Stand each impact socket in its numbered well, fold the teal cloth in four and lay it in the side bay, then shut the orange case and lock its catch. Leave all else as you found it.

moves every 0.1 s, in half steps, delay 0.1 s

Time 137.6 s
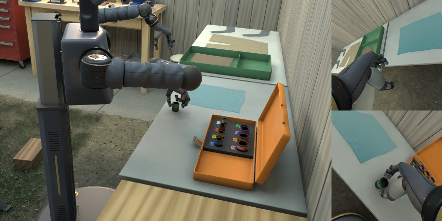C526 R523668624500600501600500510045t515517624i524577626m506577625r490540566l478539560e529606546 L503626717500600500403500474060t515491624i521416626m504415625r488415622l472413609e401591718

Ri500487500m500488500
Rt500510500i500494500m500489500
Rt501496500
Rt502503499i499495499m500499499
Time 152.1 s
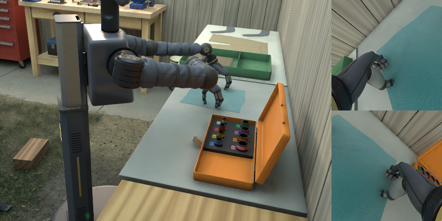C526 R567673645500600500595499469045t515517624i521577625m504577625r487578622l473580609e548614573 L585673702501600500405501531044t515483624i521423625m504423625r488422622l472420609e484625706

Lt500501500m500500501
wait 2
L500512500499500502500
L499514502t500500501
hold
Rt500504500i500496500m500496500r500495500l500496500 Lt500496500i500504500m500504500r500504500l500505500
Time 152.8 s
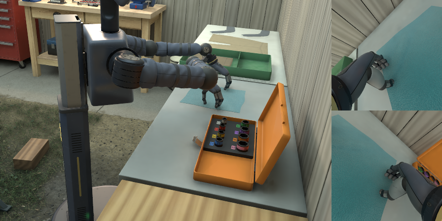C526 R567673645500600500595500469045t515517624i521577625m504577625r487578622l473580609e548614573 L585673702501600500405501531045t515483624i521423625m504424625r488422622l472420609e484626706

Rm500495500 Lt500495500i500505500m500505500r500505500l500506500
Rt500505500i500495500r500494500l500496500 Li500505500m500505500r500505500l500506500
Ri500495500m500495500r500494500l500496500 Lt500495500i500505500m500505500r500505500l500506500
Rt500505500m500496500r500494500l500495500 Lt500495500i500505500m500505500r500505500l500505500
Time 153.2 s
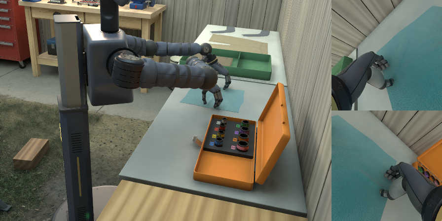C526 R566673645500600500595500470039t515519624i521572625m504572625r487572622l472575609e548615573 L585673702500600500405500531038t515482625i521428625m504428625r488428622l472427609e484626706

Ri500496500m500496500r500494500 Lt500494500i500505500m500505500r500505500l500505500
Rt500500499i500496500m500495500r500494500l500495500 Li500505500m500505500r500505500l500505500
Ri500496500r500494500l500495500 Lt500493500i500505500m500505500r500505500l500505500
Rt500499500i500495500m500495500r500494500l500495500 Lt500493499i500505500m500505500r500505500l500505500
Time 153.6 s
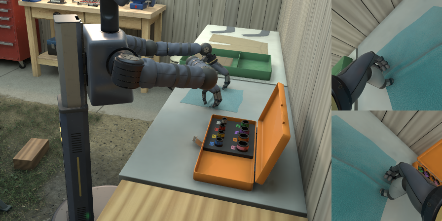C526 R566673645500600500595500470033t515519624i521568625m504567625r487564622l472569609e548615573 L585673702500600500405500531031t515480625i521434625m504434625r488434622l472433609e484626706

Rm500496500r500494500l500495500 Lt500492499i500505500m500505500r500505500l501505500
R500510500i500496500m500496500r500494500l500495500 Lt501492499i500505500m500505500r500505500l501505500
Ri500495500m500495500r500494500l500495500 Lt501494500i500505500m500505500r500505500l500505500
Rr500494500l500494500 Lt500495500i500505500m500505500r500505500l500505500
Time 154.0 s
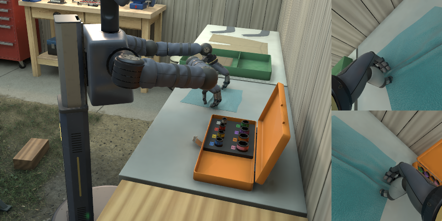C526 R567673645501600500595499469029t515519624i521563625m504562625r487557622l472563609e548614573 L585673702501600500405501531018t515473624i521440626m504440625r488440622l473440609e484626706

Ri500495500m500495500r500494499l500494500 Lt500495500i500505500m500505500r500505500l500505500
Ri500495500m500495500r500494499l500494500 Lt500494500i500506500m500505500r500505500l500505500
Ri500495500m500495500r500494500l500494500 Lt500494500i500506500m500505500r500505500l500505500
Ri500495500m500495500l501494500 Lt500493500i500507499m500505500r500505500l500505500
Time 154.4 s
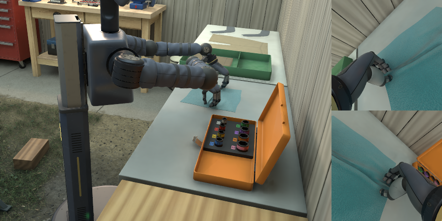C526 R567673645501600500595499469023t515519624i521557625m504556625r487550621l472556609e548615573 L585673702501600500405501531009t515469625i521445626m504446625r488446622l472446609e484626706

Ri500495500m500495500r500498500l501494500 Lt500492499i500508498m500505500r500506500l500505500
Ri500495500m500495500 Lt500496499m500505500
Ri500495500m500495500 Lt501484495i499507497m500503498
Ri500495499m500496500 Lt503472490i499513495m500506497
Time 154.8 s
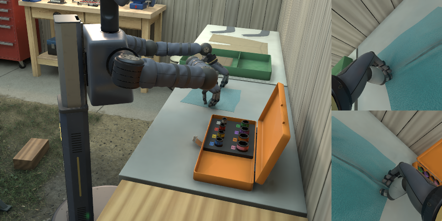C526 R567673645501600500595499469017t515519624i521551626m504550625r487547622l473549610e548615573 L585673702501600500405501531002t515468625i521451625m504451626r488452622l472451609e484626706

Rt500513499m500499500 Lt504464484i498517492m501508495
Rt501525495i499491496m501496498 Lm501507496
Rt503536489i498486493m501493496 Lt502468485m501507496
Rt503533488i498486493m501491496
